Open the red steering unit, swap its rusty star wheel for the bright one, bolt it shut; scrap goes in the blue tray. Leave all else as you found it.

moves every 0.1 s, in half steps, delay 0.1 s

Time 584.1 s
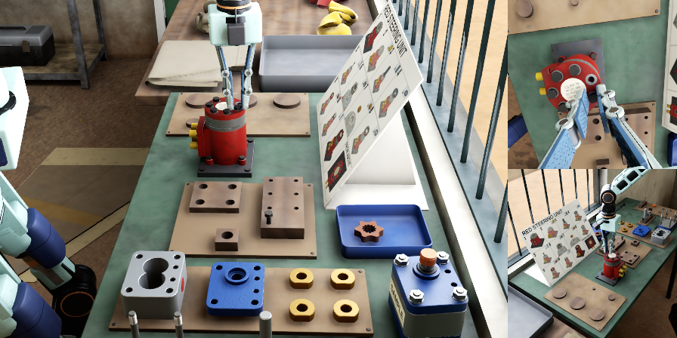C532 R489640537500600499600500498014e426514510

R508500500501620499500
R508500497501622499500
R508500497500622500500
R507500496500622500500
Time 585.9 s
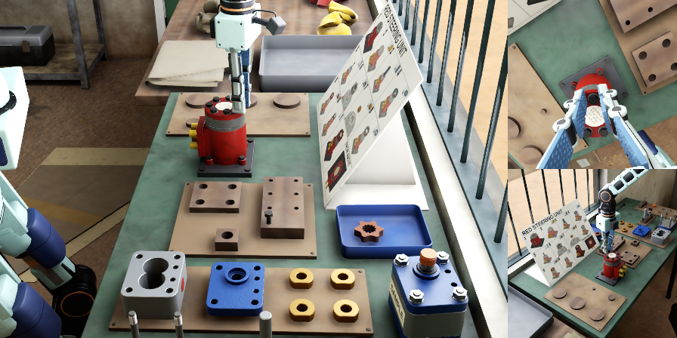C532 R491640535500600500504500400019e424514519

R499500507500382500500
R497498509500382500500
R497498506500382500500
R494500503500382500500
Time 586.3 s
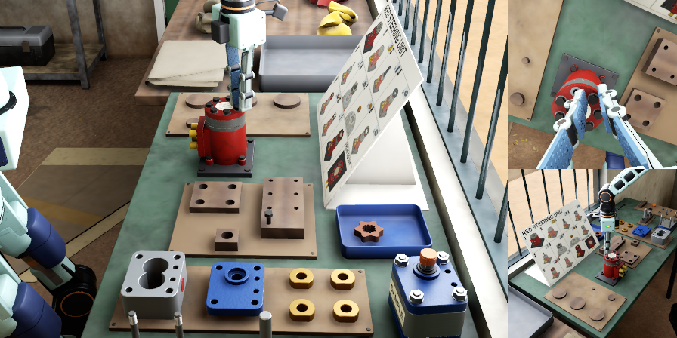C532 R490640537500600500574500433019e425514514

R493502502500382500500
R494500500500382500500
R494500500500398500490
R497500500500480500500
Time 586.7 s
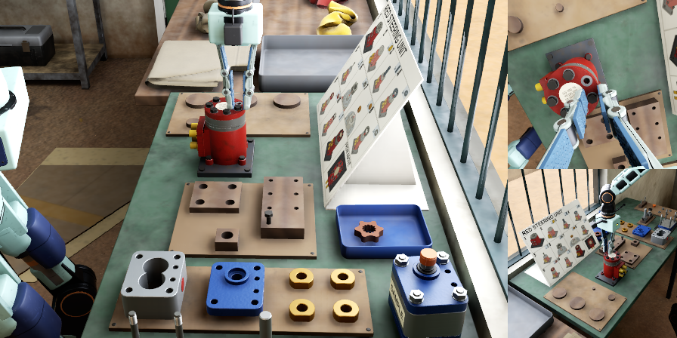C532 R489640537500600500599500511016e427514508

R506500500500570500500
R508500500500612500500
R508500497501620499500
R508500497501620499500
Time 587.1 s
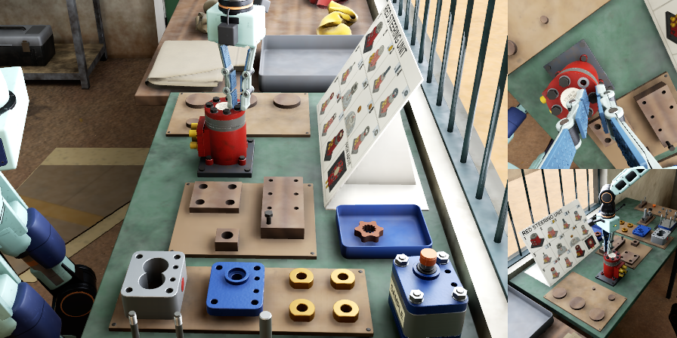C532 R490640537500600500584500446014e426514512

R507500496500618500500
R507500496499618501500
R505500494499620499500
R504500493499620499500
